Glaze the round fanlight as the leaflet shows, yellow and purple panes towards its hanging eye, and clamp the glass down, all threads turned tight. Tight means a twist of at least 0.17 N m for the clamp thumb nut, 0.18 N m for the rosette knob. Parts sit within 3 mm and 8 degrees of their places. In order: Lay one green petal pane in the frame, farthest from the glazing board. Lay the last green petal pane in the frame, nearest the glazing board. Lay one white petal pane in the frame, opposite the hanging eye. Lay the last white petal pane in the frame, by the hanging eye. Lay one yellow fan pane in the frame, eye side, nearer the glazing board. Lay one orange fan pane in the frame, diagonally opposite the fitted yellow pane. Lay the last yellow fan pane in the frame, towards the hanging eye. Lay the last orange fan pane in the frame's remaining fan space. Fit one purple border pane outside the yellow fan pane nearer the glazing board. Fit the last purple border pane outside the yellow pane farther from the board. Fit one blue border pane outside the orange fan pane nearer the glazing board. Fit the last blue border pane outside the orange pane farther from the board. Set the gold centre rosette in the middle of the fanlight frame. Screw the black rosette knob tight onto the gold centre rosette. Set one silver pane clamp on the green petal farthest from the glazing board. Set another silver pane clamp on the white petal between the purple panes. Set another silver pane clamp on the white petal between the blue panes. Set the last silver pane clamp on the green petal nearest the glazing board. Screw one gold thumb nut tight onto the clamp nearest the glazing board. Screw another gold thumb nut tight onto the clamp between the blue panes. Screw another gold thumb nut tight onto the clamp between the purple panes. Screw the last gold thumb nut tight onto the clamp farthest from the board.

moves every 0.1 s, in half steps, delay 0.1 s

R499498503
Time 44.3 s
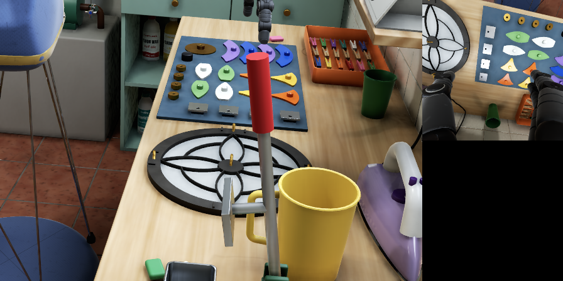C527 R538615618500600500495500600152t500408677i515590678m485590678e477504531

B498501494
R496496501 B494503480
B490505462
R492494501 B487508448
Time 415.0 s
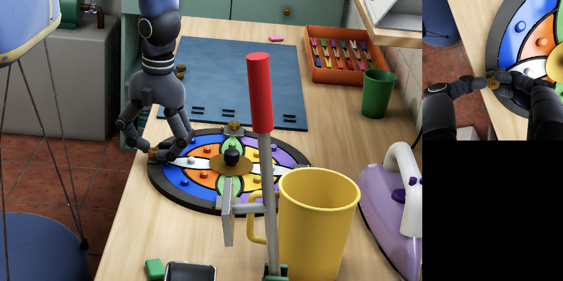C527 R486665552500600500593500462017t500478658i515512657m485522660e406550488

Rt500499500i500506502m500499500
Ri500507502m500499500
R498496496i500507502m500499500
Ri500507502
Ri500507503
Ri500507503
hold
Ri500508503
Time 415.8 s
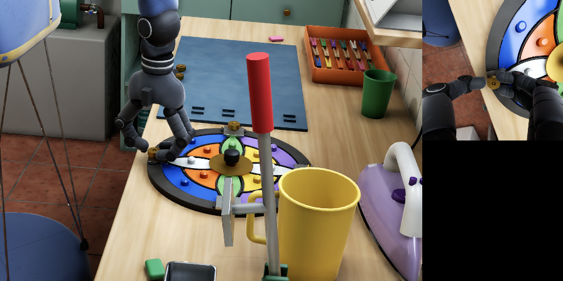C527 R486665552500600500593500462020t500476658i515515657m485522660e406551488

Ri500506502
Ri500502500
R497492503t500498501i500502500m500502500
R499482503
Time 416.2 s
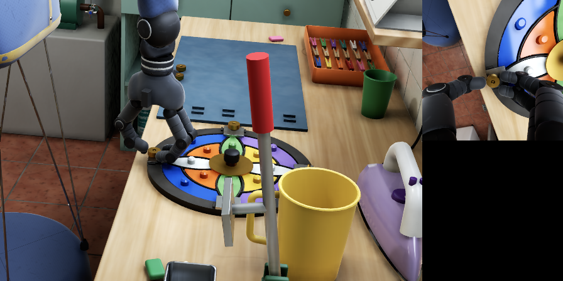C527 R486665551500600500593500462024t500476658i515523660m485522660e405551487

R500468504500498500500e491486500
R500454509500494500500
R499452522500480500500
R502460543500462500500
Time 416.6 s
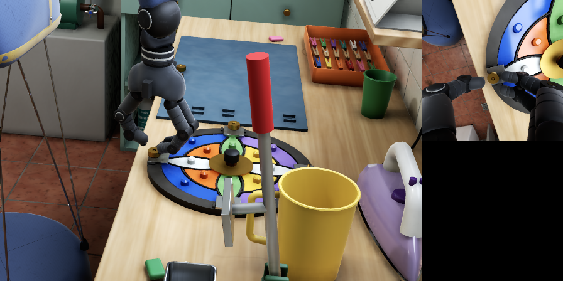C527 R486659552500600501593500464027t500474659i515524660m485524660e404548488

R506472561500442500500
R508482575500426500500e555470525
R506488585500418500500e562464531
R507488589500416500500
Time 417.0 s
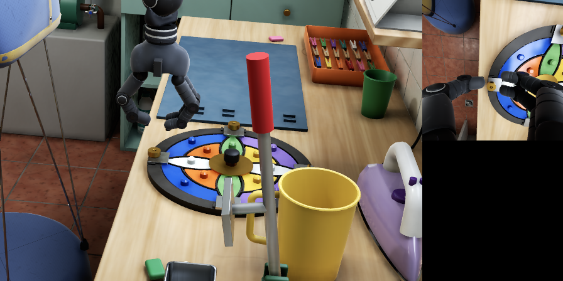C527 R487653564500600500600500503027t500474659i515524660m485524660e413542492

R505488588500416500500
R506488587503416501500e565476537
R506490587503416501500e564474539
R506490585502418499500e563478542
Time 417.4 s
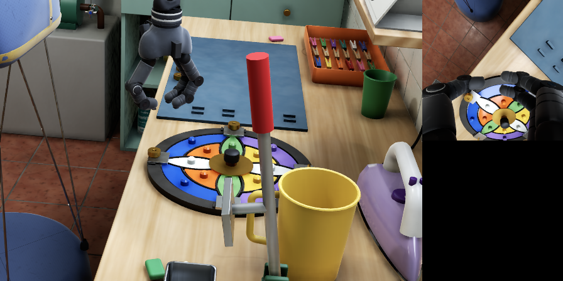C527 R489651582500600500579500561027t500474659i515524660m485524660e428534500

R506490587502418499500e564482545
R506490587503416501500e563480546
R506494587501416502500e567482551
R506498587502416499500e564484554
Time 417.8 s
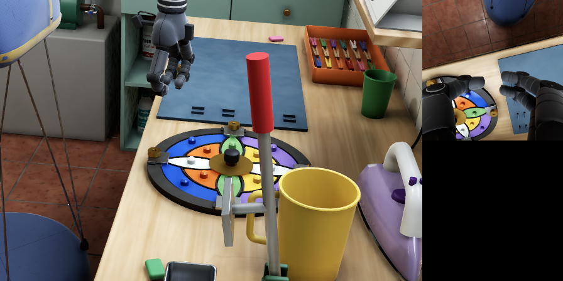C527 R491650600500600500529500596027t500474659i515524660m485524660e443528511

R506502587502416499500
R506504585502416499500
R506506585502416499500e563494562
R506506587502416499500e561490567
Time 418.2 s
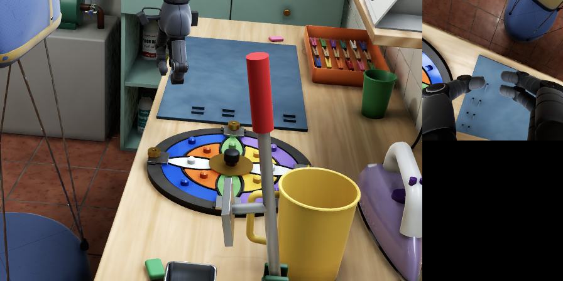C527 R492651618500600499468501595027t500474659i515524660m485524660e459525525

R507506589500416500500e562492569
R505506588500416500500e559500568
R505504588503416501500e553498568
R506504587503416501500e549496570
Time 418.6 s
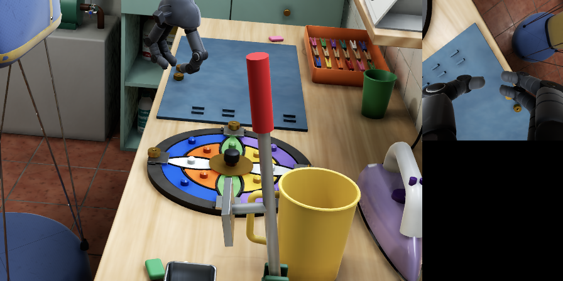C527 R494652636500600499418501558027t500474659i515524660m485524660e473522542

R507508583502420499500e545498570
R504514573502430499500e540504563
R502522554502448499500
R501530532502468499500
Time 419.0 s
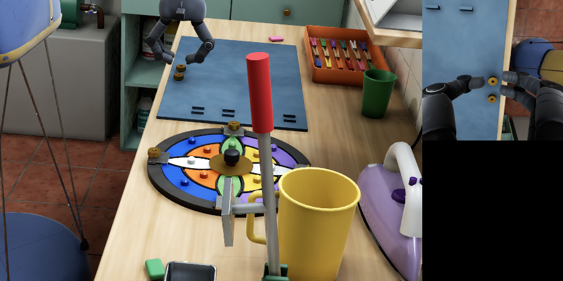C527 R495655653500600499400500504027t500474659i515524660m485524660e483521558

R499534513502486499500
R498526505
R497514503
hold
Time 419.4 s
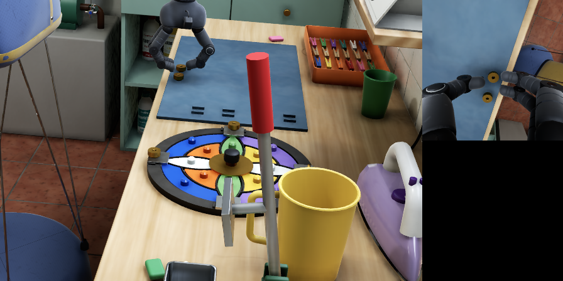C527 R496661657500600500401500489027t500474659i515524660m485524660e487525562

hold
hold
R499498503
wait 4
R499502503
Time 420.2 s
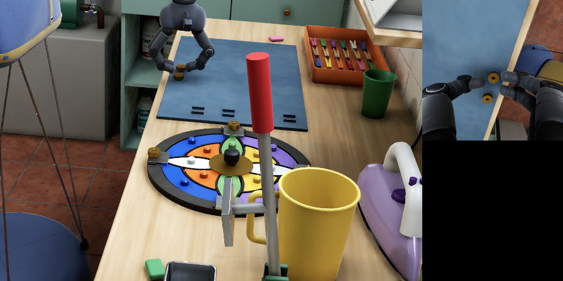C527 R496662657500600500401500489027t500474659i515524660m485524660e488526562

R499508503
R497514503
R497518503
R499516503
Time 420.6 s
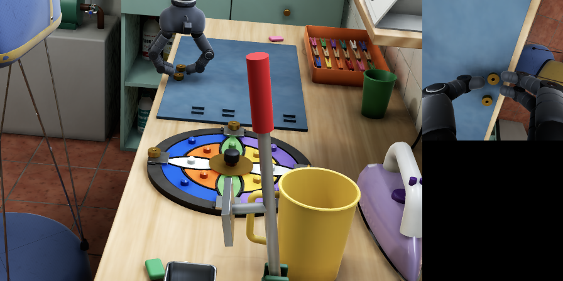C527 R495665658500600500401500489027t500474659i515524660m485524660e488528563

R499514503
R498508501
R498504501
hold
